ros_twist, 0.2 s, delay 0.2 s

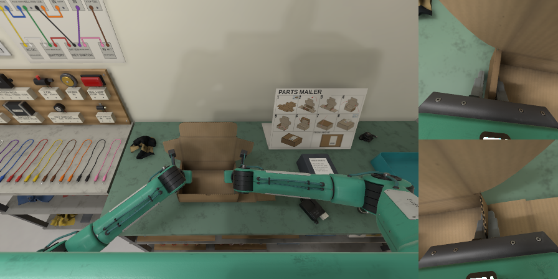R 527 -115 18, 57 1 -82, 2 -100 0, 2. L 515 125 30, 54 2 -84, 1 -100 -2, 17. Base. Head 0 50. Camera 125 -2 738, 64 0 -77, 0 -100 0

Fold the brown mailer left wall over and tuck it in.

right_twist: {linear: {x: 0.000, y: 0.000, z: 0.000}, angular: {x: 0.00, y: 0.00, z: 0.00}}
right_gripper: {position: 0.000}
left_twist: {linear: {x: 0.001, y: -0.013, z: 0.034}, angular: {x: -0.08, y: 0.00, z: -0.03}}
left_gripper: {position: 0.008}
cmd_vel: {linear: {x: 0.000, y: 0.000}, angular: {z: 0.00}}
head: {pan: 0.00, tilt: 0.00}
